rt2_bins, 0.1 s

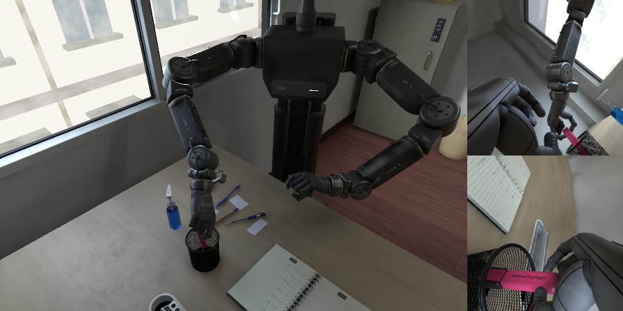R 690 -193 126, 35 -31 -88, 76 65 7, 10, tips 13 23 91, 15 54 92, 5 38 52, -9 36 47, -18 36 43. L 511 23 160, 40 -77 -50, -13 49 -86, 13, tips 14 -22 91, 14 -57 92, 5 -37 63, -9 -34 55, -18 -33 50. Camera 1175 62 774, -77 -23 -59, -26 96 -4

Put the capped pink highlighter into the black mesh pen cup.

0 128 128 123 128 128 128 255 128 127 128 128 129 129 128 128 128 128 128 128 128 128 128 128 128 128 128 128 128 215 128 128 128 128 128 128 128 128 128 128 128 128 128 128 128
